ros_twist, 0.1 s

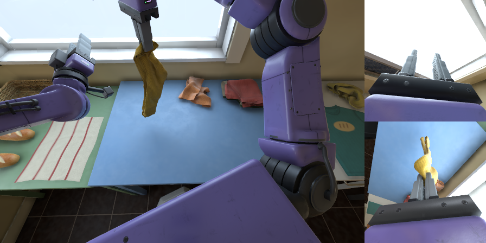R 519 -95 1223, 0 0 -100, 95 32 0, 7. L 606 82 1219, 96 -24 13, 27 83 -49, 39. Base. Head -24 57. Camera 114 -28 1433, 49 -22 -84, -41 -91 0

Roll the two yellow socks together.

right_twist: {linear: {x: 0.000, y: 0.000, z: 0.000}, angular: {x: 0.00, y: 0.00, z: 0.00}}
right_gripper: {position: 0.004}
left_twist: {linear: {x: -0.123, y: -0.131, z: 0.041}, angular: {x: 0.28, y: -0.47, z: -0.94}}
left_gripper: {position: 0.039}
cmd_vel: {linear: {x: 0.000, y: 0.000}, angular: {z: 0.00}}
head: {pan: 0.00, tilt: 0.00}
